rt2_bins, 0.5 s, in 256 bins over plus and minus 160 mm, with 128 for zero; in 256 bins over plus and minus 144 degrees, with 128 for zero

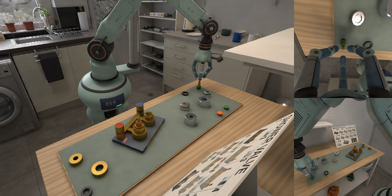R 273 450 91, 0 -1 -100, -26 -97 1, 27, tips 0 -21 146, 18 10 147, -19 11 147. Base. Camera 901 -203 469, -77 39 -51, 46 89 -2

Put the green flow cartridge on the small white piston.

0 128 127 118 128 128 128 207 128 128 128 128 128 128 128 128 128 128 128 128
